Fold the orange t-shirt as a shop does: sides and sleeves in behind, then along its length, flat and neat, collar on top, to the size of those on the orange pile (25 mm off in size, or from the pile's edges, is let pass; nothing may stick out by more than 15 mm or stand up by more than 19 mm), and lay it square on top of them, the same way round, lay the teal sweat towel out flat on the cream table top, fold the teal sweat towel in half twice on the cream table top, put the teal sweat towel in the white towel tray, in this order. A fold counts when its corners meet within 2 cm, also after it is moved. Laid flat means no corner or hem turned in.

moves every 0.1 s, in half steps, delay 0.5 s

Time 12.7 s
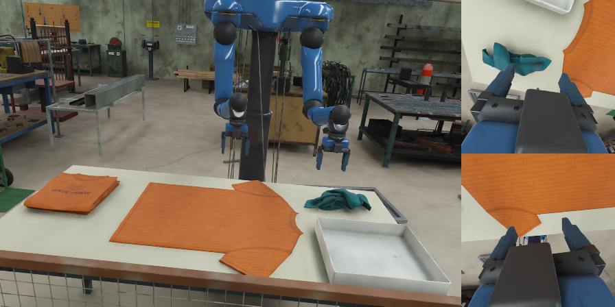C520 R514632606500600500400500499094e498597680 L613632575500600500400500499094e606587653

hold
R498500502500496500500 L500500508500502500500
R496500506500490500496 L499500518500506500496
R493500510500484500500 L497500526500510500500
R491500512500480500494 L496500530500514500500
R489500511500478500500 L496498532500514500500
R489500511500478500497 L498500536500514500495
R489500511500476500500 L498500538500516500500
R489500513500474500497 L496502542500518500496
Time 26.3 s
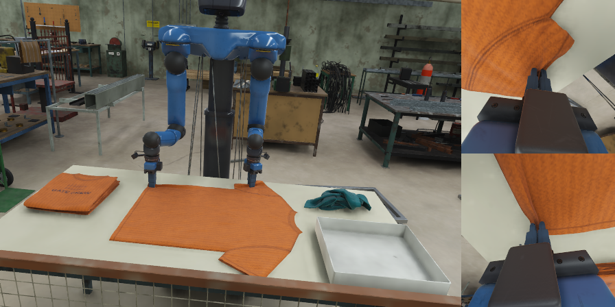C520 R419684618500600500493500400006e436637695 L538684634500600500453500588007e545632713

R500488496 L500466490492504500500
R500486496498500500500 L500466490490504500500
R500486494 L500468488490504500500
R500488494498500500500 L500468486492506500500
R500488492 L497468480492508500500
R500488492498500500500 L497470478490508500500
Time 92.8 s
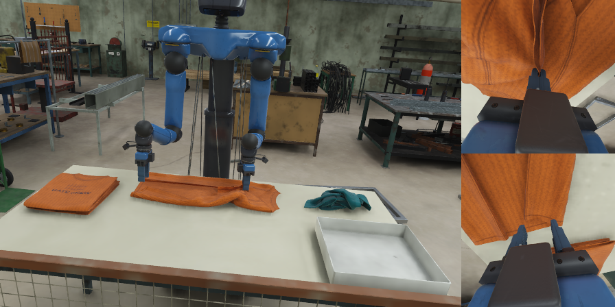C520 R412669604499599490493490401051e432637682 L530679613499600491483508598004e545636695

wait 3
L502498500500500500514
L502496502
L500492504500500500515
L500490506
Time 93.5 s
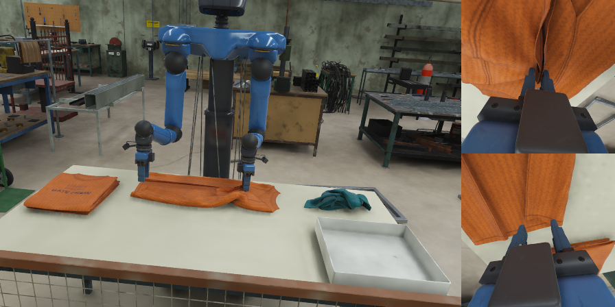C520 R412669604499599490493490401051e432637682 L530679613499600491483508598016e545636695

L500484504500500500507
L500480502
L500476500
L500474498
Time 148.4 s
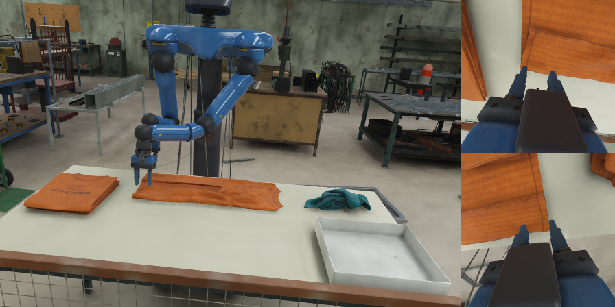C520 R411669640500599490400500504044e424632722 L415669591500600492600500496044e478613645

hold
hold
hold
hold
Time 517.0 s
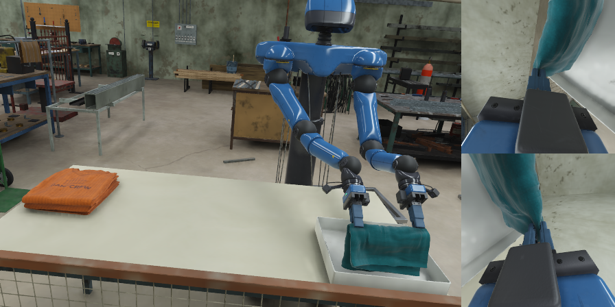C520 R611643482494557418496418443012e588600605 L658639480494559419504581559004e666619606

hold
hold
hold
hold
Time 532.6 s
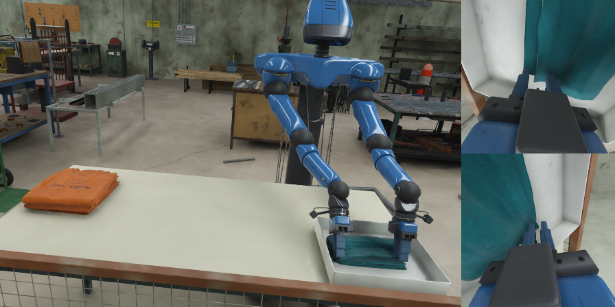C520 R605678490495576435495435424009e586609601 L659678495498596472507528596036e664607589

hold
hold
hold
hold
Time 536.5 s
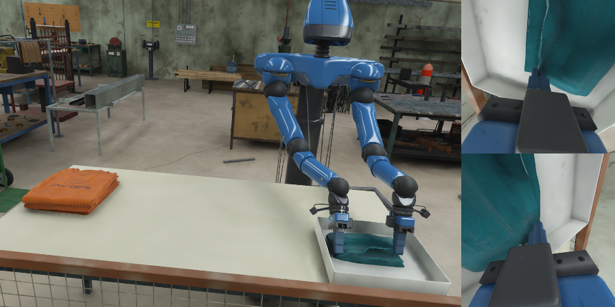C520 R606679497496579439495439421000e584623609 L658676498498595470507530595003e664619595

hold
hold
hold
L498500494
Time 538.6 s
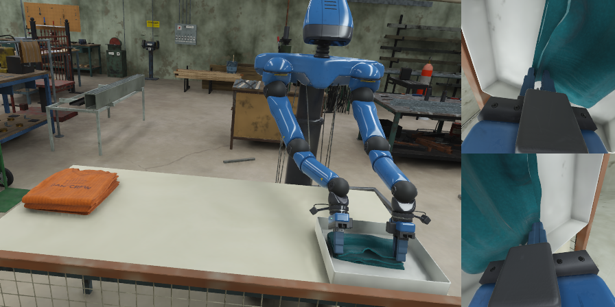C520 R606679497496579439495439421000e584623609 L656678491498594466507534594018e663609590

L502496488496500502500
L500498486494500502500
L500500484494500500500
L500502484
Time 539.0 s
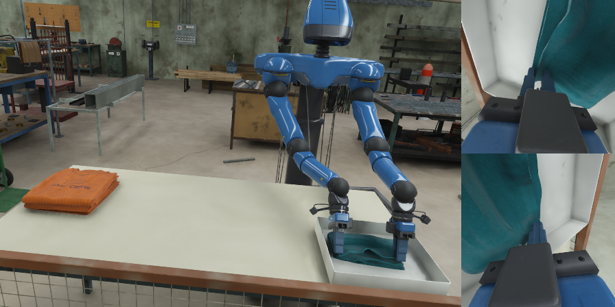C520 R606679498496579439495439421000e584623609 L656677491498593464507536593018e663611591

L500500486496500500500
L500502494e500468488
L500508500e500488496
L500502500e500510502
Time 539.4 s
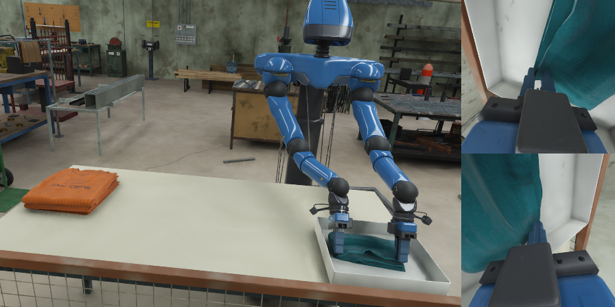C520 R606679498496579439495439421000e584623609 L656677488497592461507540592018e663608589

hold
hold
L500494500
L500488502
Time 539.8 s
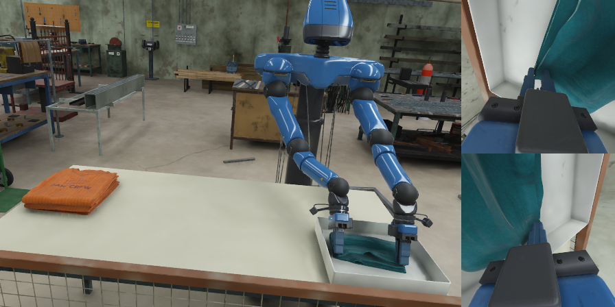C520 R606679497496579439495439421000e584623609 L656677486497591459507541591018e663600586

L500482506
L500478506
L500476506498500500500
L502478508
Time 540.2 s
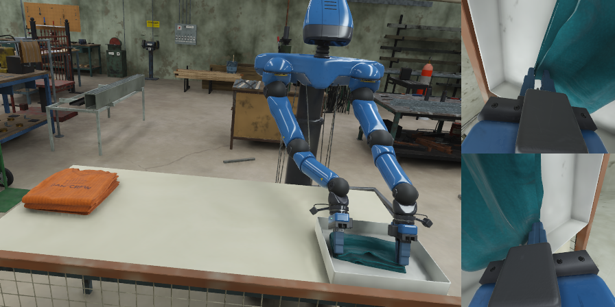C520 R606679497496579439495439421000e584623609 L656677486497591459507541591018e663602587

L502482510498500500500
L502486508
L502494504
L502496500
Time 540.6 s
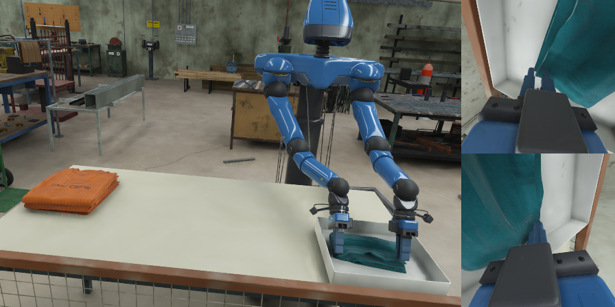C520 R606679497496579439495439421000e584623609 L656673487497591458507542591018e663612591

hold
hold
R500494502
R500484502
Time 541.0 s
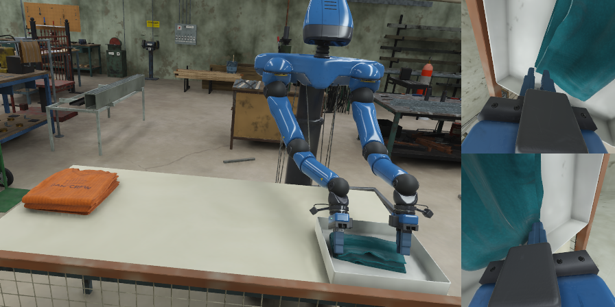C520 R606679498496579439495439421000e584623609 L657670489497591458507542590018e664617594

R500478502502500500500
R502472500
R502468498502500500500
R502468496504500500500
R502474496504500500500
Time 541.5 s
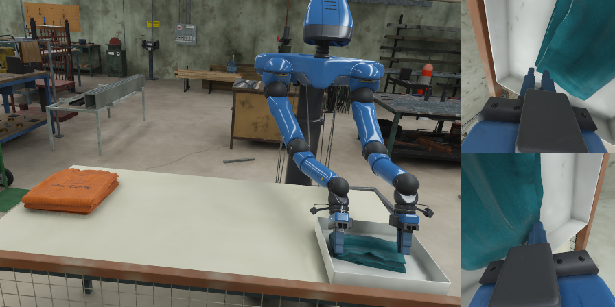C520 R606678498496579439495439421000e584624609 L657670489497591458506542590018e664617594

R502480496504500500500
hold
R500496500
hold
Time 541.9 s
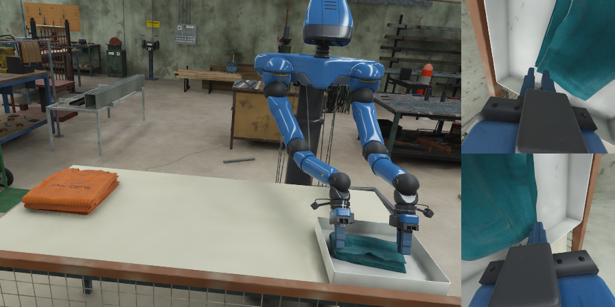C520 R606672497496580441495441420000e585622608 L657670489497591458507542590018e664617594

R500498500
R500498502 L500498504
R500496510 L500496514
R501496524504500500500 L501494526
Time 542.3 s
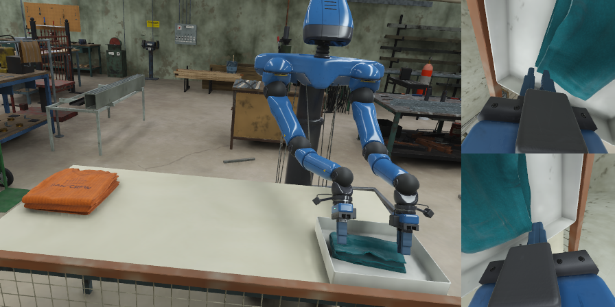C520 R607668497496582443495442418000e585620607 L657670489497591458507542590018e664617594

R503494534506500500500 L503492538502500500500
R503492538504500500500 L503490546
R503492542506500500500 L503490550502500500500
R503492546506500500500 L504488554504500500500
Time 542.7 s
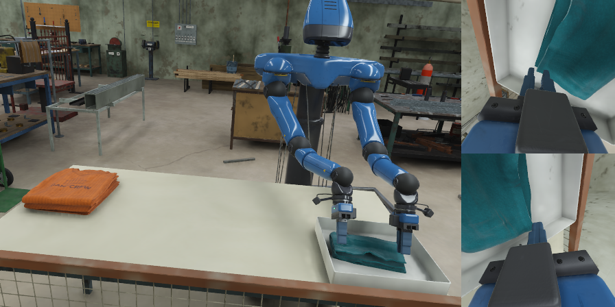C520 R607668497496582443495442418000e585621607 L657669490497591458507542590018e664619595

R503490548506500500500 L504488556504500500500
R503492546508500500500 L504488554504500500500
R503492542508500500500 L503488550
R503492540506500500500 L503490546504500500500
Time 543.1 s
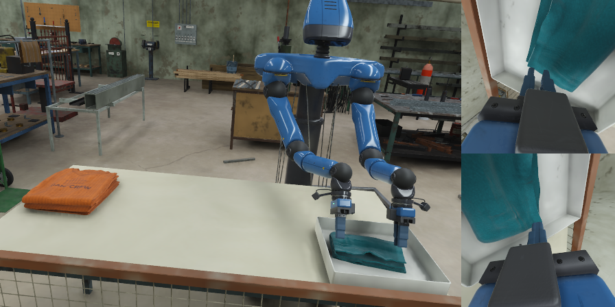C520 R607667506496584446495446416000e584628612 L658667500497591459507542591018e664629602

R501494534504500500500 L503492540
R501494526504500500500 L503494530
R500496514 L501496518
R500500504
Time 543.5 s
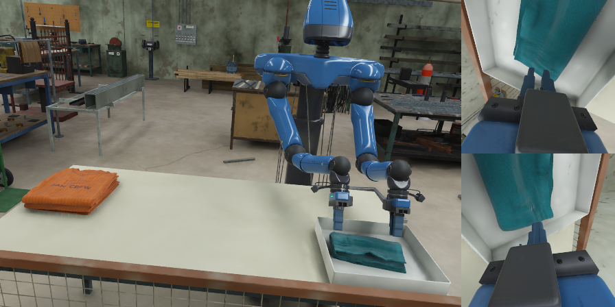C520 R608665516496587450494450413000e584634618 L658664511497592460507540592018e665637610

R500500500 L500500500
hold
hold
hold
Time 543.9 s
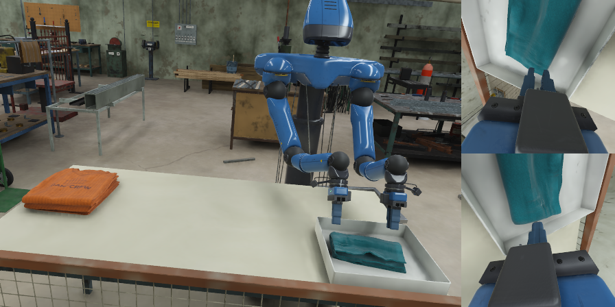C520 R608664521496588453494453412000e584637620 L659663518497592462507538592018e665641614

L497498482498502500500
L495500464496504500495
R500500500 L493500452494506500500
L492504448492506500500
L492504444490506502500
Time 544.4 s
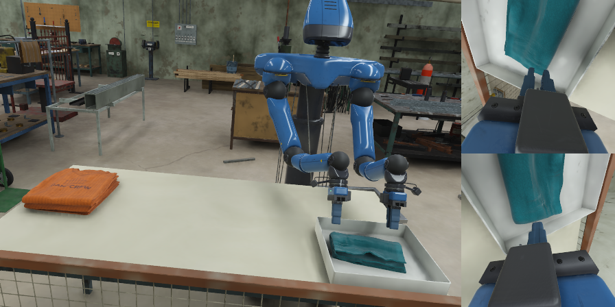C520 R608664521496588453494453412000e584637620 L659663518497592462507538592018e665641614

L492506442488506502500
L494510444488508502497
L494512446488508502500
L495514450488508500497
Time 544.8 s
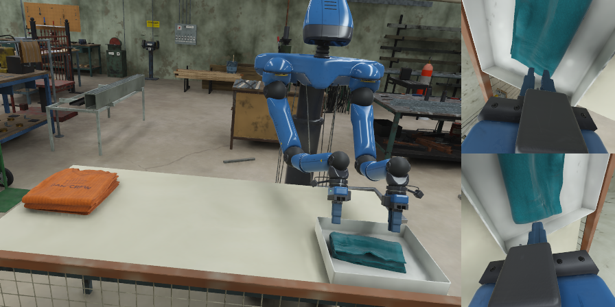C520 R608664521496588453494453412000e584637620 L658663511496592460509540591018e665638610

L495516456490506500500
L495518464492506500497
L497520470492504500500
L499524478
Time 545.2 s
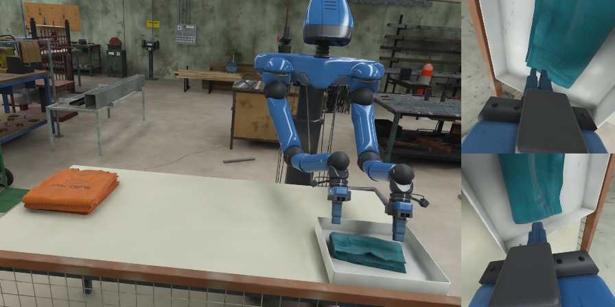C520 R608664521496588453494453412000e584637620 L656665499493588454513547587009e665631604

L500524486
L500514492
hold
hold
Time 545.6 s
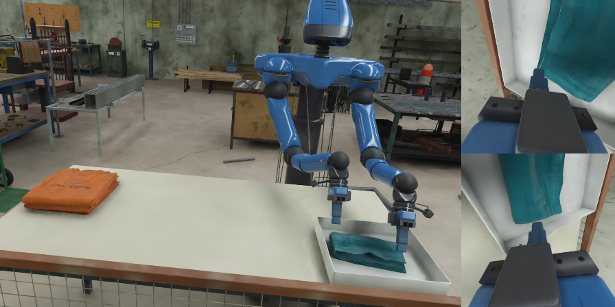C520 R608664521496588453494453412000e584637620 L655670488489584447518554583000e665624598

hold
L500502500
L500506498
L500508498
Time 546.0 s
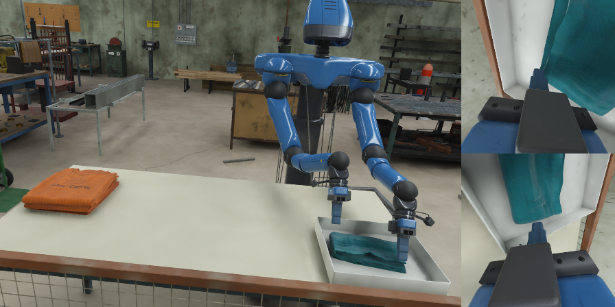C520 R608664521496588453494453412000e584637620 L655674485489584446518555582000e665622597

L500510498
L500510498
L500510498
L500510498
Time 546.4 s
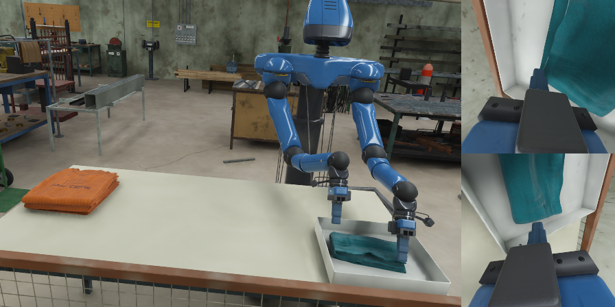C520 R608664521496588453494453412000e584637620 L655674485489584446518555582000e665621596

L500512498
L500510496
L500508498
hold
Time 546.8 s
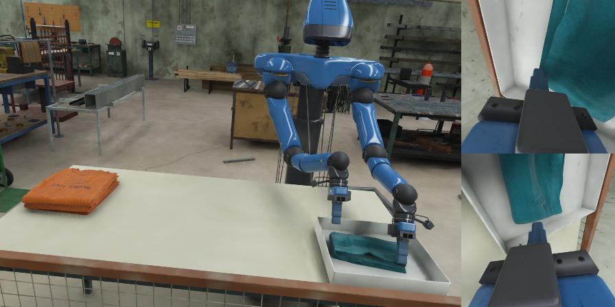C520 R608664521496588453494453412000e584637620 L655677484489584446518555582000e665620596

hold
hold
L500502504502500500500
L500502508504498500500
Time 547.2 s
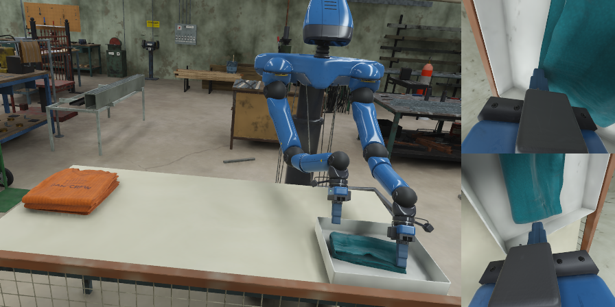C520 R608664522496588453494453412000e584637620 L655679484489584446518555582000e665618594

L500502510506496500500
L500502512506496500500
L500502514506496498500
L500504516508496498500
L500504516508496498500
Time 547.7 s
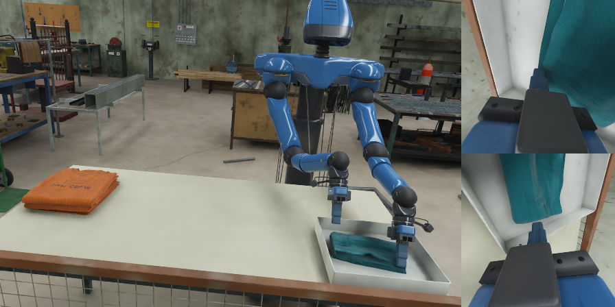C520 R608664521496588453494453412000e584637620 L655679485489584447517554582000e665619595

L501502518510496500500
L501502518510496500500
L501502518508494498500
L501504518508494498500
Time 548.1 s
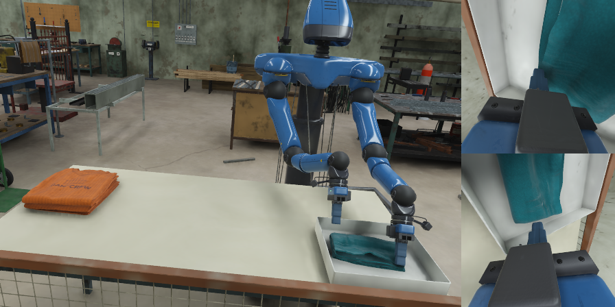C520 R608664521496588453494453412000e584637620 L655679487492587451515550585000e665620596

L501502518510496500500
L500502516510496500500
L500502514508496498500
L500502514508496498500
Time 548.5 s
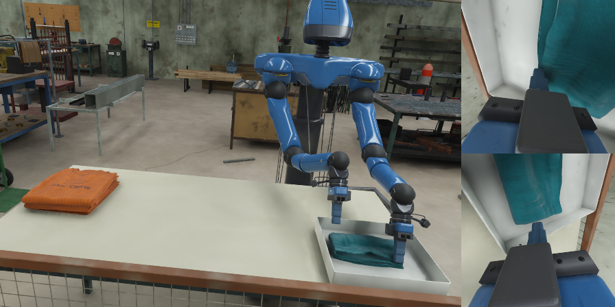C520 R608664521496588453494453412000e584637620 L655679491494589456512545589000e664621596

L500502514506496500500
L500502512506496500500
L500502510
hold
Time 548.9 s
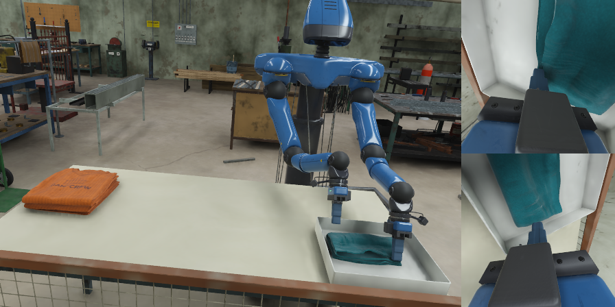C520 R608664521496588453494453412000e584637620 L655679494496592461509539592000e663621596

L500502502502500500500
hold
hold
hold
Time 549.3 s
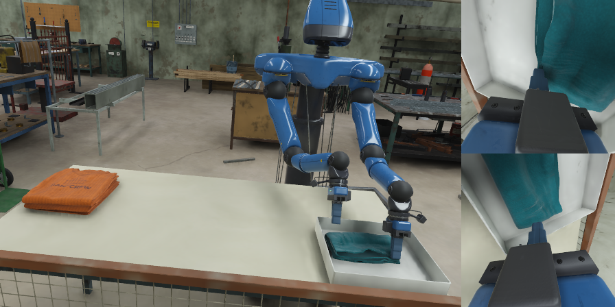C520 R608664522496588453494453412000e584637620 L656679496498594465507535593000e663622597

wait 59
L502496500
L502492500
L500488500
L500484500
L500480500
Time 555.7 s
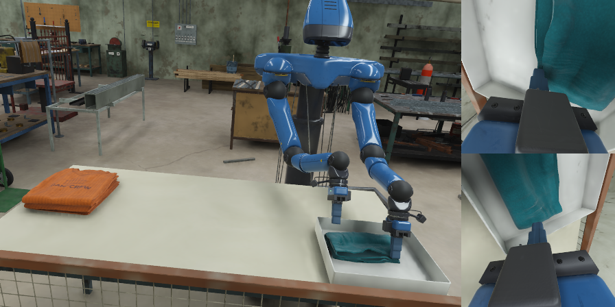C520 R608664521496588453494453412000e584637620 L656679497498594465507535594000e663621597

L500478500
L500478500
L500482498
L500484498
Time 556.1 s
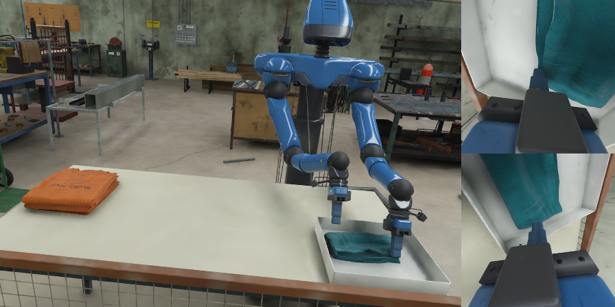C520 R608664521496588453494453412000e584637620 L656677497498594466507534594000e663621597

L500488498
L500492500
hold
hold
